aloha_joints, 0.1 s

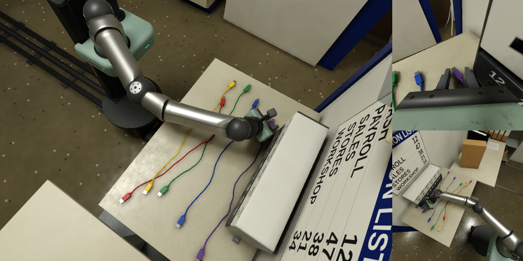R joints 32 97 108 48 116 -62 -56, 826 36 811, 40 72 -57, 87 -49 0, 34. Torso joints 383. Base. Camera 758 -433 1569, -19 34 -92, 83 55 3
[0.563, 1.695, 1.880, 0.836, 2.028, -1.081, -0.972, 0.31, 0.383, 0.000, 0.000, 0.000]

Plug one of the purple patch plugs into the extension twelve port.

[0.554, 1.711, 1.879, 0.821, 2.030, -1.079, -0.999, 0.31, 0.383, 0.000, 0.000, 0.000]
